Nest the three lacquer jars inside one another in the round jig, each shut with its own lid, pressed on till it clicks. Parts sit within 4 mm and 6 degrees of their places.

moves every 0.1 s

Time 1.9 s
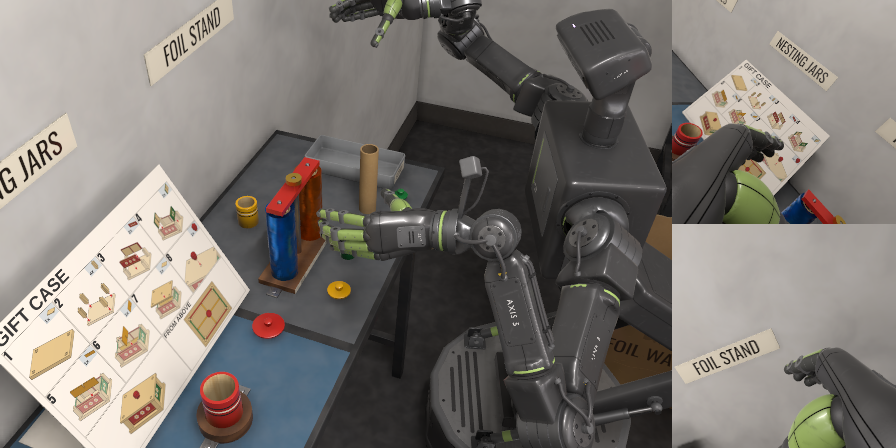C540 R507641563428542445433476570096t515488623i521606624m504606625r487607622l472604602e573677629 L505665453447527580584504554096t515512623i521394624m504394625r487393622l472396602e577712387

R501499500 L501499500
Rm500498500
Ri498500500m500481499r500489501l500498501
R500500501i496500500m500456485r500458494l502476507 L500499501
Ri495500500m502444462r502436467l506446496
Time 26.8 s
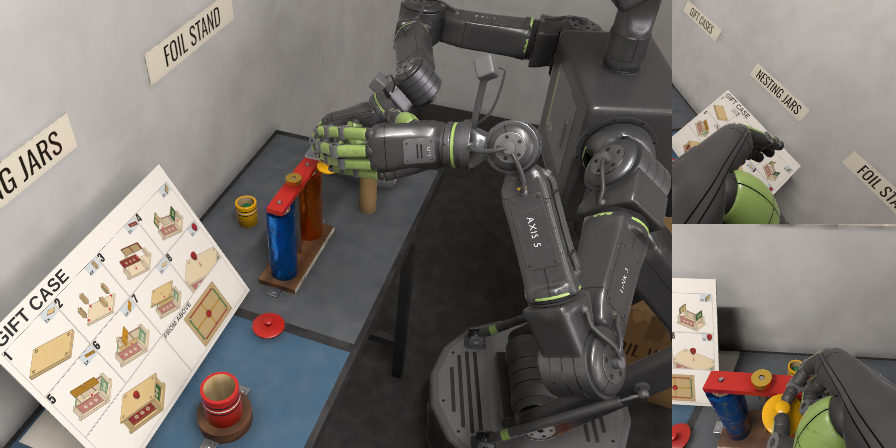C540 R494681502467582454419500558003t518533606i518558608m506544565r490542558l478541553e542648584 L505627453447527580584504554096t515512623i521394624m504394625r487393622l472396602e577674387

R467485534500497500500m500499502l501499502
R464492534500497500500
R462499533500497501500
R463507531500497501500
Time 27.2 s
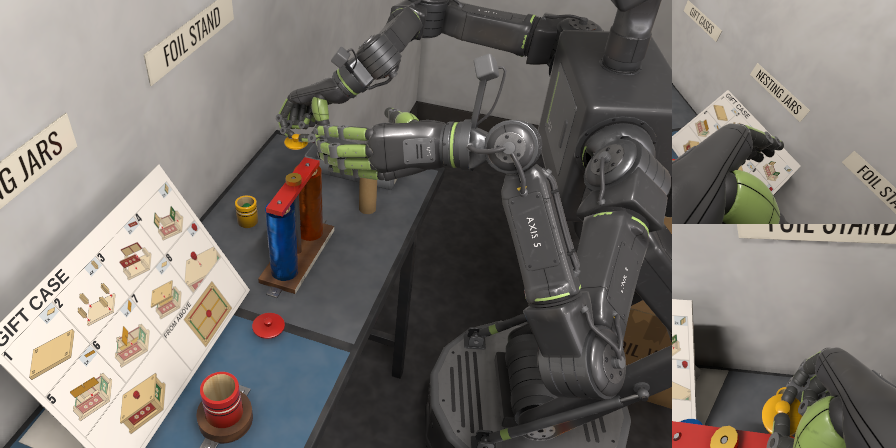C540 R476678517470582452416500554003t518533606i518559608m507543567r490542560l479540554e545647595 L505627453447527580584504554096t515512623i521394624m504394625r487393622l472396602e577674387

R463515529500497500500
R465522526500498500500t500502499i501496498
R470530522500498501500m500501499r500500499l500501499
R474538519500498501500t500503499i501495498m500501498r500501498l500501498
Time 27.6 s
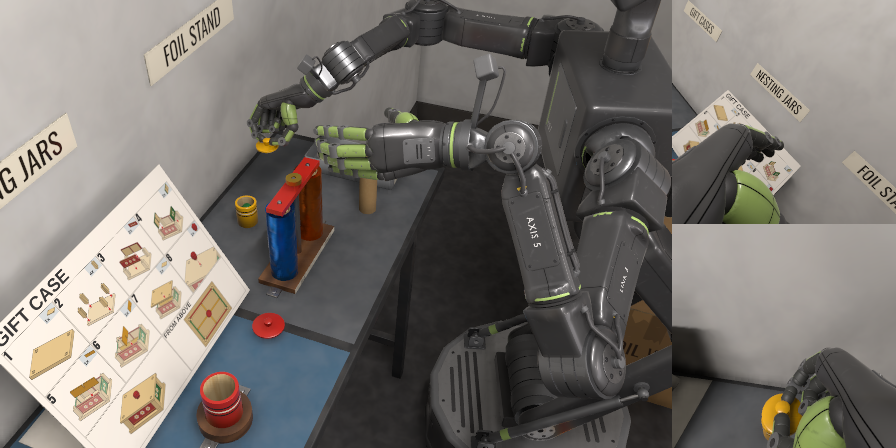C540 R461689528472583451414500550003t518533606i519558608m506544566r490542559l479541554e546653598 L505627453447527580584504554096t515512623i521394624m504394625r487393622l472396602e578674387

R479543515500498501500t500504498i501494497r500501497
R484544510500498501500m500501498l500501498
R489542506m500501498
R493536504499499500500r499501499
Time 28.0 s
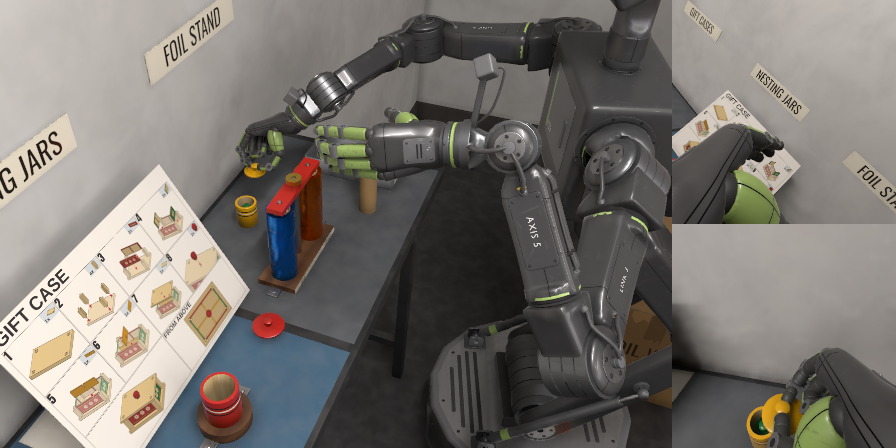C540 R455708532473583450412500548003t518533606i518558608m506545564r490543557l478542552e546663597 L505627453447527580584504554096t515512623i521394624m504394625r487393622l472396602e578674387

R495528503499499500500t500503499i501496498l500500499
R497520503t500501499i500497498
R498513502i500498499m500499502r500499501l501499501
R500508502m500499503r500499502l501499502
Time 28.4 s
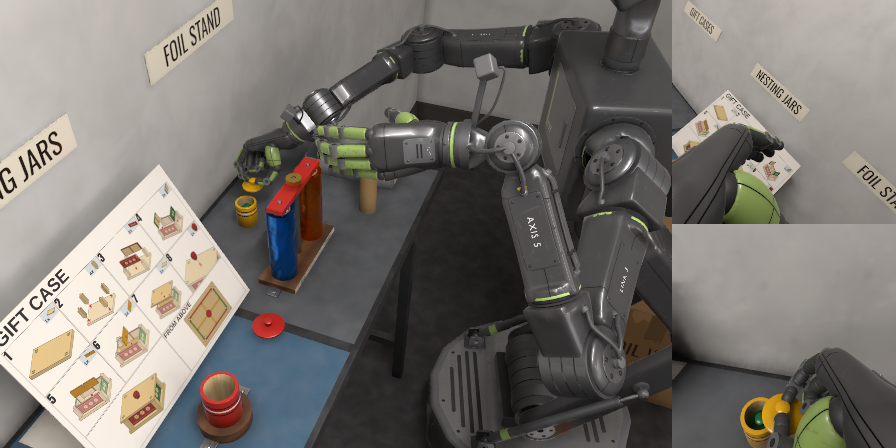C540 R453716532473582450412501547003t518533606i518559608m507545563r490543557l478541551e546668595 L505627453447527580584504554096t515512623i521394624m504394625r487393622l472396602e578674387

Rm500499503r500499503l501499503
R501499501m500499502r500499502
hold
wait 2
R496501490
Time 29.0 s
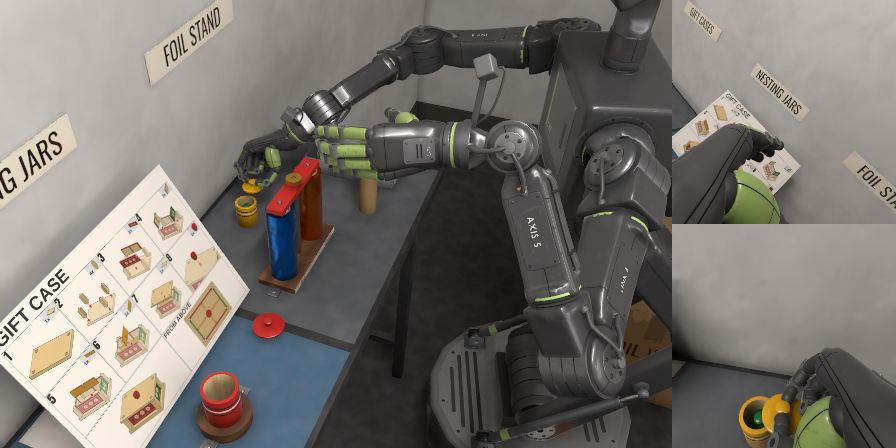C540 R453717533473582450412500547003t518533606i518559608m507544567r490542560l479540554e546668595 L505627453447527580584504554096t515512623i521394624m504394625r487393622l472396602e578674387

R491504481
R491506483i501496498m500500501
R495505490
R498505497r500500501
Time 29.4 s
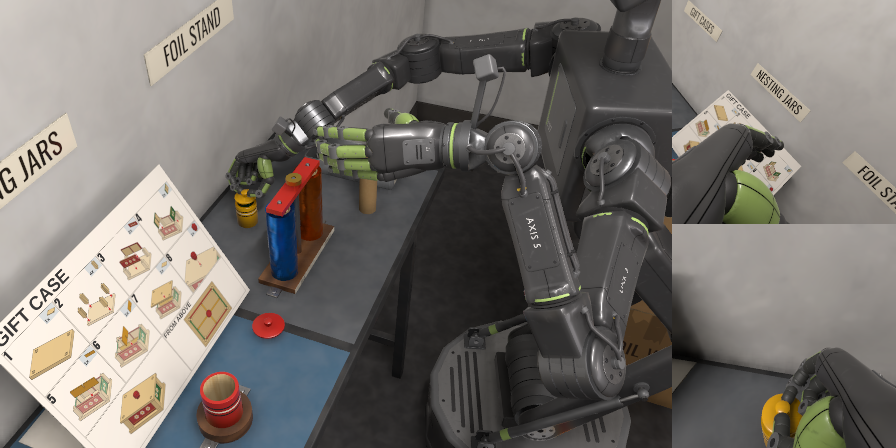C540 R449719526474582450412500547003t518533606i518559608m507543567r490542560l479540554e544670586 L504627452447527580584504554096t515512623i521394624m504394625r487393622l472396602e578674387

R500506500l500500501
R501508502
R502510501
R502512502
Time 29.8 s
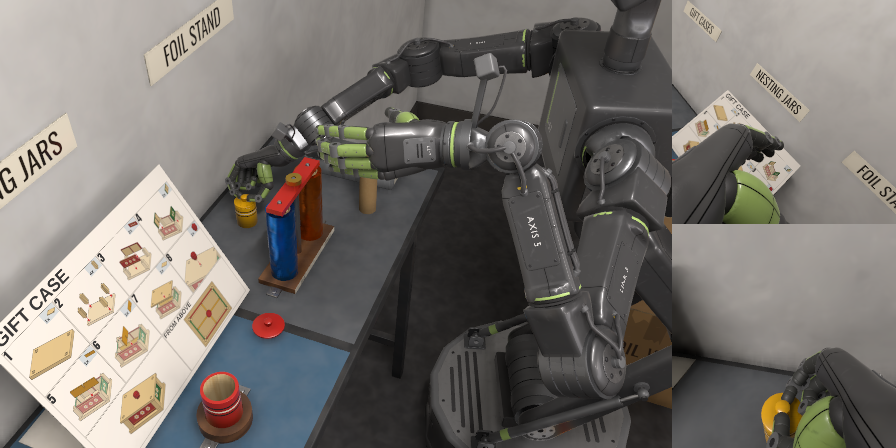C540 R449722526473582449412500547002t518533606i519558607m507544568r490542561l478540555e544671585 L505627453447527580584504554096t515512623i521394624m504394625r487393622l472396602e578674387

R502517503r500500499
R502517502m500501499l501500499
R502516502t499502499m500501498r500500498l501500498
Rt499503499i500495499r500501497
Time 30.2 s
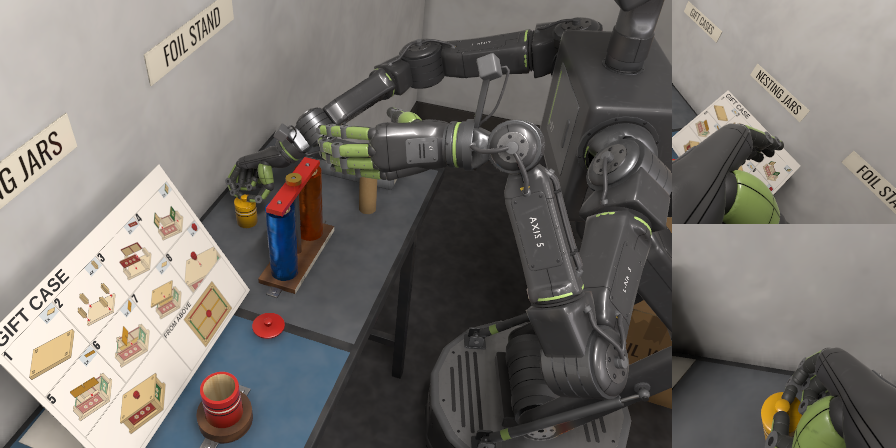C540 R449723526472581449412499547003t520534605i519559606m507544566r490542559l479540554e544672585 L505627453447527580584504554096t515512623i521394624m504394625r487393622l472396602e577674387

Rm500500497l500501498
R502515502i500494499r500501498
R502511501r500501498l500501499
R502506501t499504499m500501499l500501499
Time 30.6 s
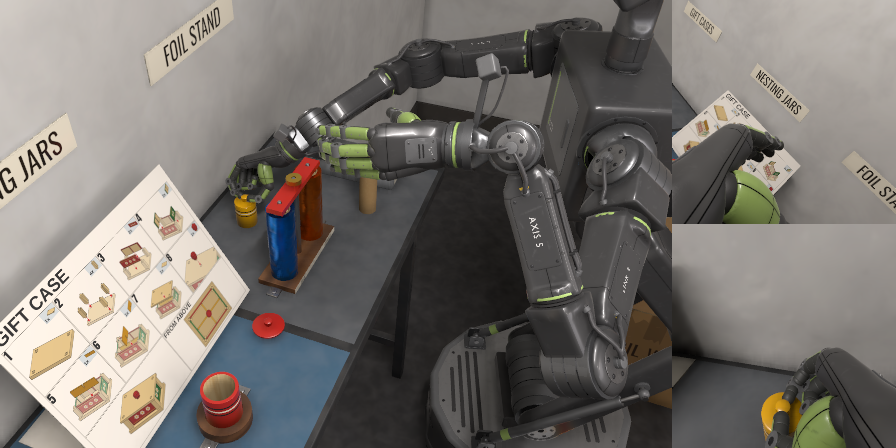C540 R449722526472582450412499547003t519534605i518558606m507544564r490543557l478541552e544672585 L505627453447527580584504554096t515512623i521394624m504394625r487393622l472396602e577674387

R501501500
R501496500
R502488502500502499500
R504478504500504500500
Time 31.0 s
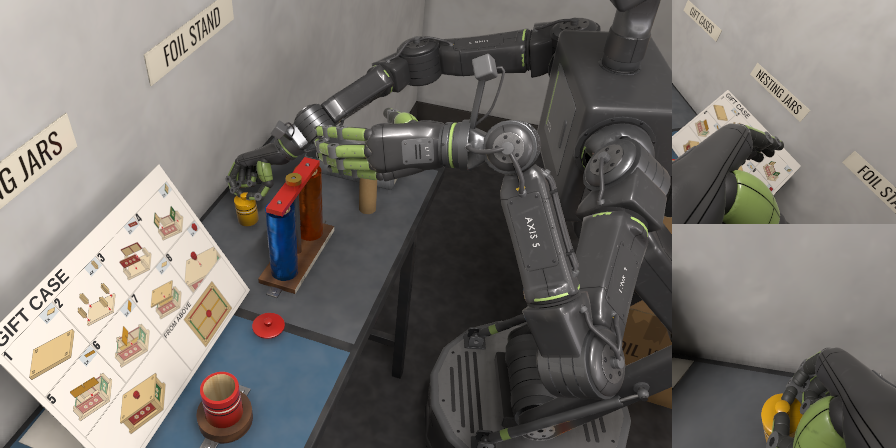C540 R449719526473582451413500549003t518534606i518558608m507545563r490543556l478542551e544670585 L504627453447527580584504554096t515512623i521394624m504394625r487393622l472396602e577674387

R506468505500506501500t500502499i501496498
R506463507500508500500t500501500i501497499m500499501r500499501l501499501
R506458508500509500500t500501499m500499502r500499502l501499502
R505454508500509500500m500499503r500499503
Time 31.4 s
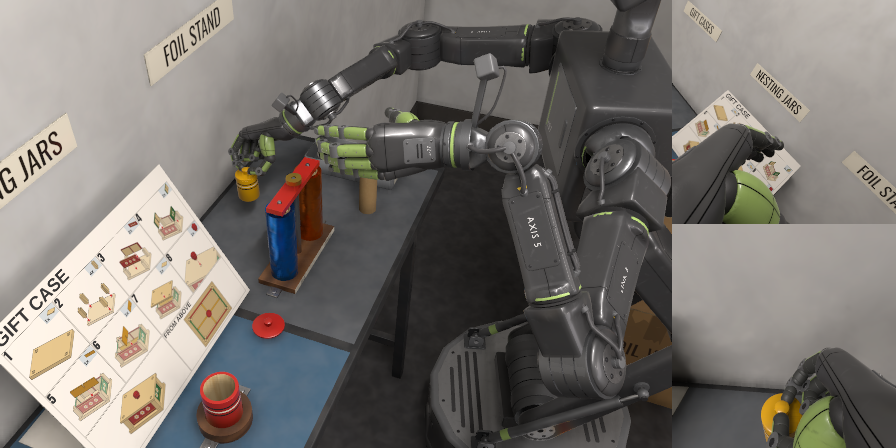C540 R451703529466582455420500559003t518533606i519559608m507544565r490542558l479541552e544663589 L505627453447527580584504554096t515512623i521394624m504394625r487393622l472396602e578674387

R505452507500509500500i500497498l500499502
R505452506500509500500t500502499i500496498
R506453506500508500500
R505453505500508500500t500503498i501495497m500500499r500500499l500501499
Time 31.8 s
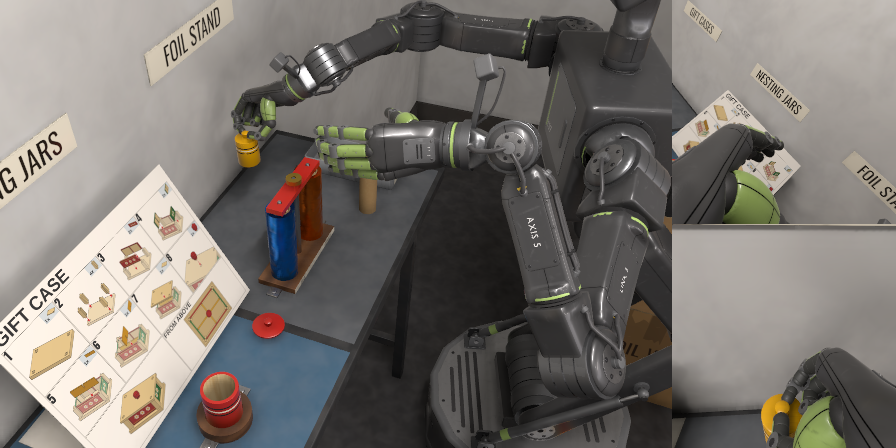C540 R452683532460582459428500569003t518533606i518558608m507544566r490542559l478540554e543653590 L505627453447527580584504554096t515512623i521394624m504394625r487393622l472396602e578674387

R505458505500508500500t500504498m500501498r500501498l500501498
R504464504500507500500i501494497r500501497
R503471505500505500500m500501498l500501498
R503479504500503500500
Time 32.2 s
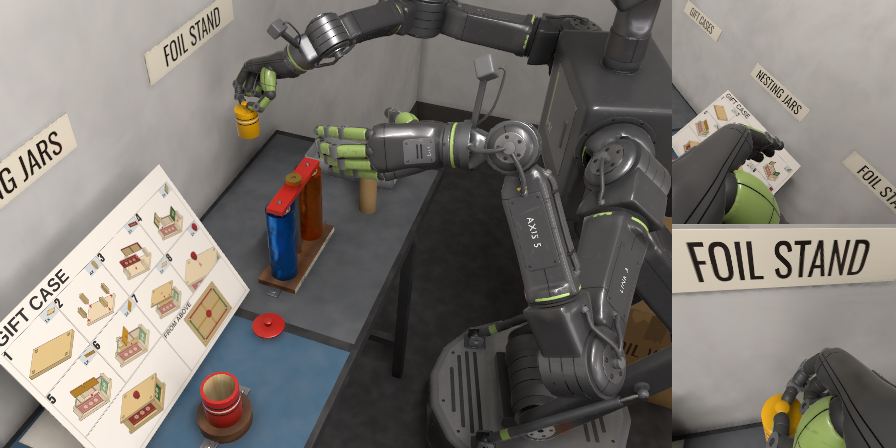C540 R453669533457582463435500576003t518533606i518558608m507545564r490543557l478542551e543644587 L505627453447527580584504554096t515512623i521394624m504394625r487393622l472396602e578674387

R502489502500502500500t501502498i501496498
Rt500501499i500498499m500499501r500500501l501499501
Rm500499502r500499502l501499502
Rm500499503r500499503l501499503
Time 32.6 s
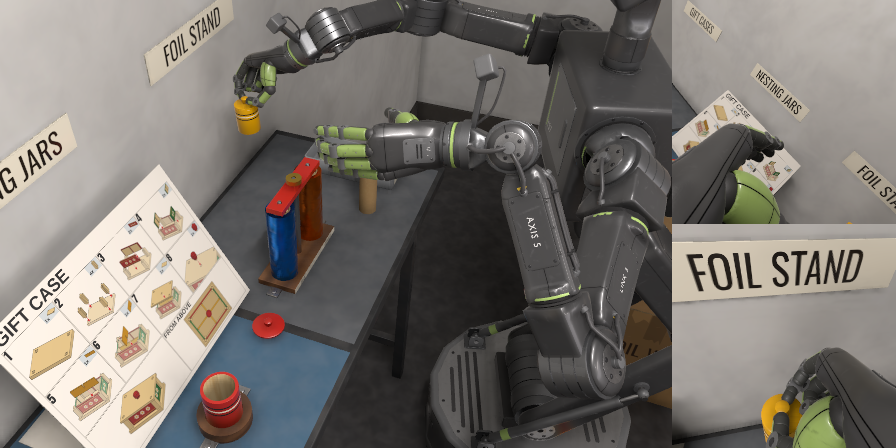C540 R453667533456582464436500577003t519533606i518559608m507544565r490542558l478541552e543643587 L505627453447527580584504554096t515512623i521394624m504394625r487393622l472396602e578674387

hold
hold
B500501501
B501506503
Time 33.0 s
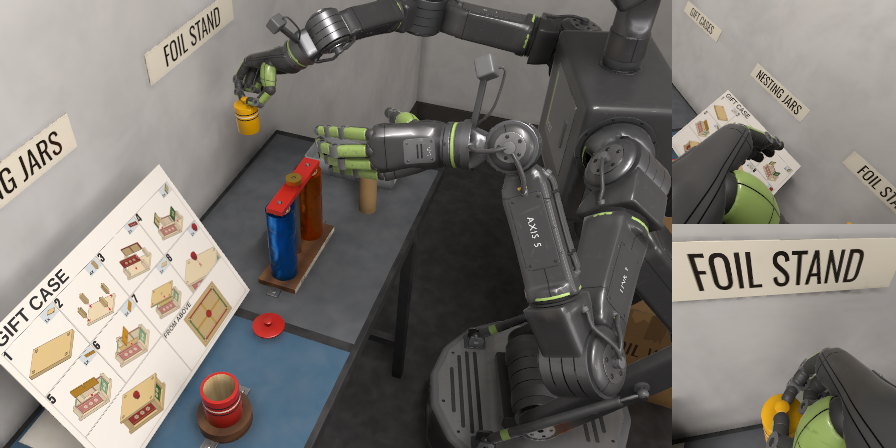C540 R453667533456582464436499577003t519533606i518559608m507544566r490542559l479541554e543643587 L505627453447527580584504554096t515512623i521394624m504394625r487393622l472396602e578674386

B501515507
B502524512
B503532516
B504539520
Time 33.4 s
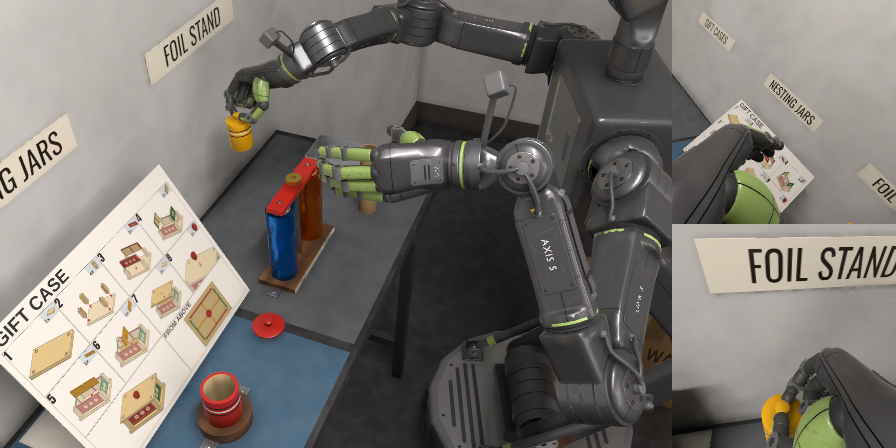C540 R451667519458582462433500574003t519533606i518559608m507544566r490542559l479541554e539643575 L505627440444528578582504557096t515512623i521394624m504394625r487393622l472396602e580674376

B504546523
B504550525
B504554527
B504557529
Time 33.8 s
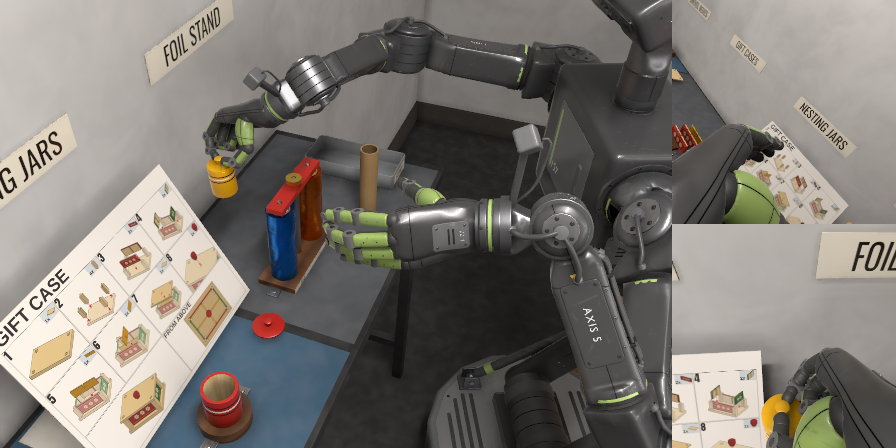C540 R447667479461582459427500568003t519533606i518559608m507544566r490542559l479541554e531643547 L508627405438527573577504564096t515512623i521394624m504394625r487393622l472396602e587674352

B504559530
B504560530
B504559529
B504557528
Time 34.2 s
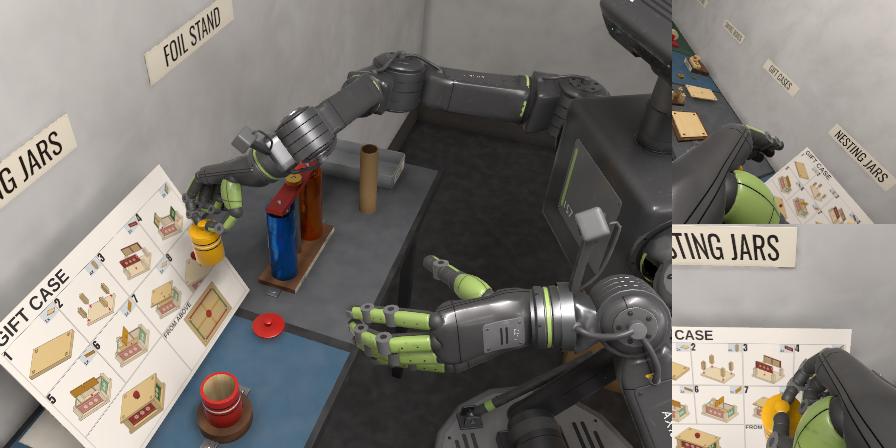C540 R447667442464582456422499562003t519533606i518559608m507544566r490542559l479541554e524643512 L513627373432527568571504570096t515512623i521394624m504394625r487393622l472396602e598674323

B504553527
B504548525
B504542522
B503536518
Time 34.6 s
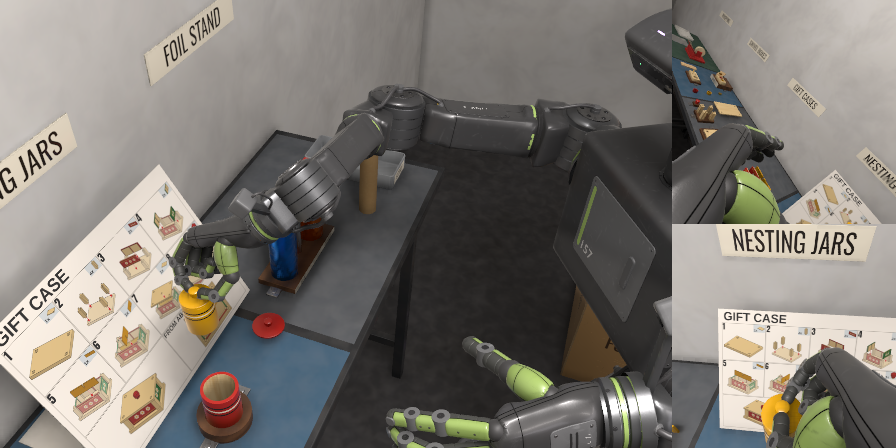C540 R450667404468582453417499556003t519533606i518559608m507544566r490542559l479541554e521643484 L522627341427527562565504576096t515512623i521394624m504394625r487393622l472396602e609674300

R501499503 B502528514
B502520510
B501511506
hold
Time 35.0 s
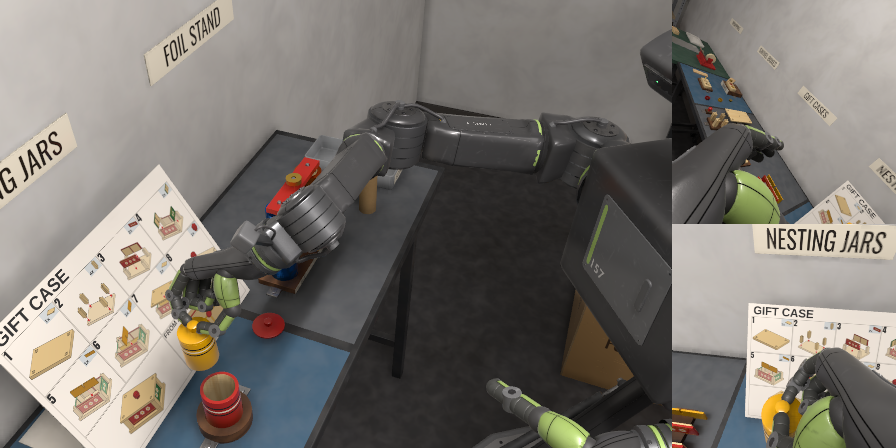C540 R451667392469582452415499553003t519533606i518559608m507544566r490542559l479541554e520643472 L525628331425527560563504577096t515512623i521394624m504394625r487393622l472396602e614674291

hold
hold
hold
hold
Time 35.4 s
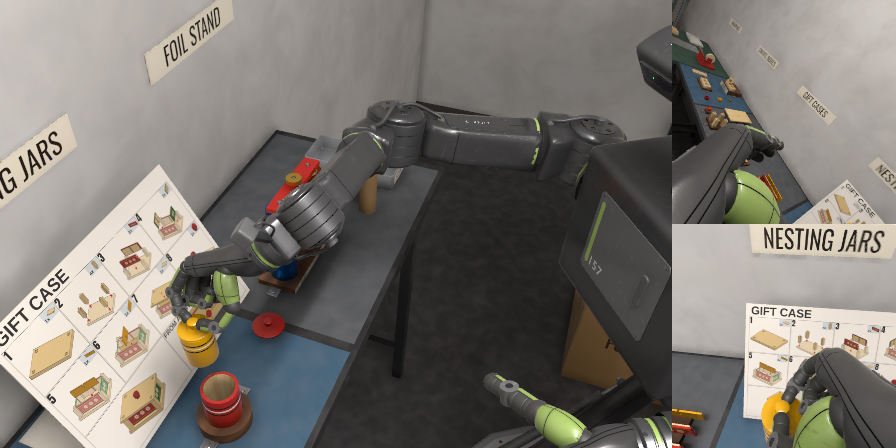C540 R451667394469582452415500553003t519533606i518559608m507544566r490542559l479541554e520643472 L525627332425528560563504577096t515512623i521394624m504394625r487393622l472396602e614674291

hold
hold
hold
R504506506500502500500
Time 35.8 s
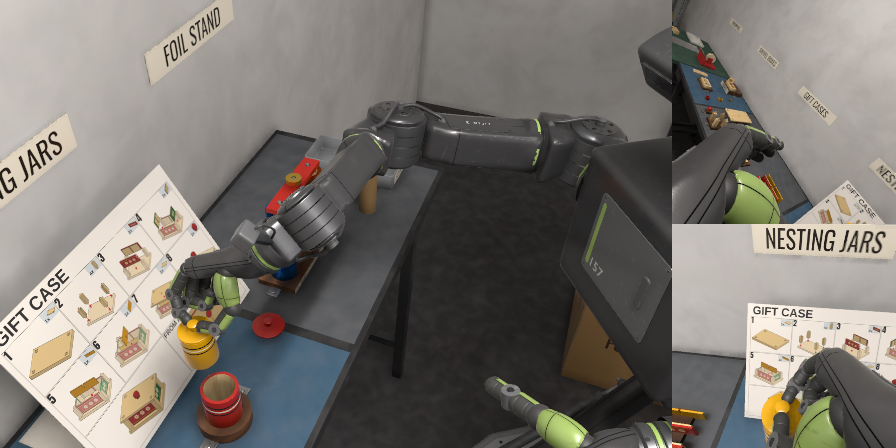C540 R451667393469582452416499554003t519533606i518559608m507544566r490542559l479541554e520643471 L525627332425527560563504577096t515512623i521394624m504394625r487393622l472396602e614674291

R508514510500505500500
R510521514499508500500 L501499501
R512525517499510500500
R514531520500511499500
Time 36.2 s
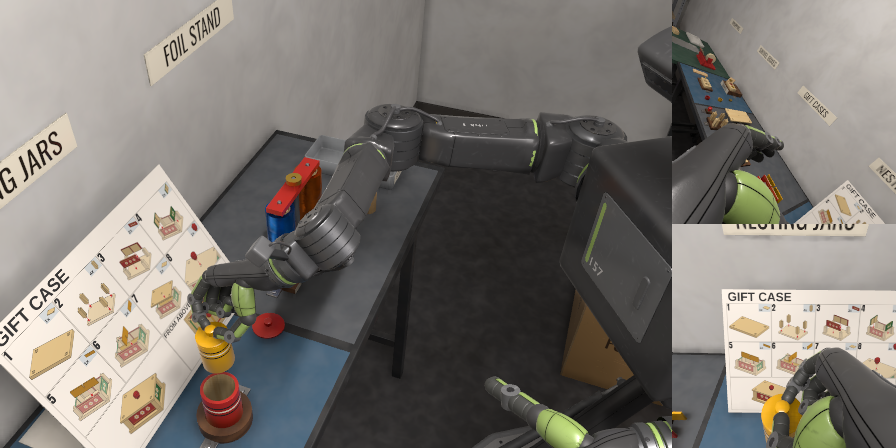C540 R456678399463582456423500564003t519533606i518559608m507544566r490542559l479541554e520647475 L525627332425527560563504577096t515512623i521394624m504394625r487393622l472396602e614674291

R515533521500511500500
R514531520500511500500
R513528518500511500500m500500501r500500501
R510522514500511499500
